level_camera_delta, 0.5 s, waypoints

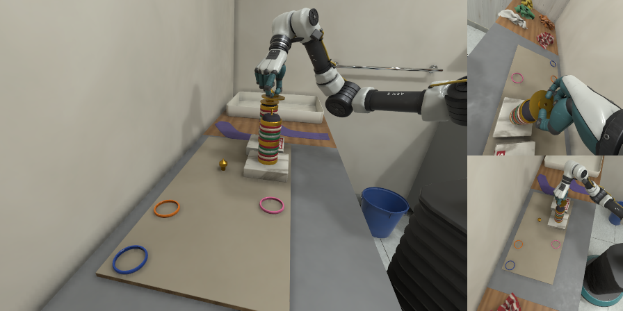R 125 168 732, 4 100 -1, -54 1 -84, 15, tips 18 26 107, 17 66 108, 6 45 62, -10 43 56, -22 41 51. Base. Camera 438, 1 45 89, 100 -2 0

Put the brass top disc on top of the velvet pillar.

R500526500500500500485t499509495i502489495m500500500r500500500l500500500 B500499500
